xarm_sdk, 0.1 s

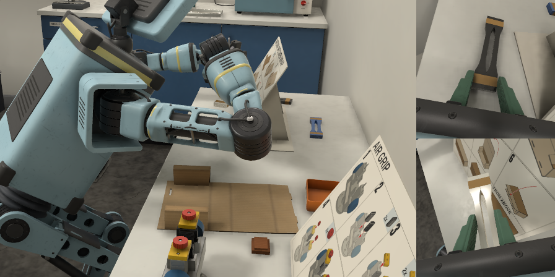R 465 -98 160, 46 45 -77, 70 -71 0, 29. L 734 262 22, 56 -48 -67, -65 -76 -1, 39. Base. Camera -200 -1457 640, 37 84 -39, 92 -39 2
right.set_servo_cartesian([465.2, -98.2, 160.0, -179.8, -40.0, 44.5])
right.set_gripper_position(225)
left.set_servo_cartesian([734.2, 262.2, 21.5, -179.1, -47.6, -41.3])
left.set_gripper_position(303)
base.move(0.0, 0.0, 0.0)

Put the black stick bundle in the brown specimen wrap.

right.set_servo_cartesian([465.1, -98.2, 160.1, -179.8, -40.0, 44.4])
right.set_gripper_position(2)
left.set_servo_cartesian([708.0, 286.0, 22.9, -179.3, -47.7, -41.3])
left.set_gripper_position(227)
base.move(-0.1, 0.0, 0.0)
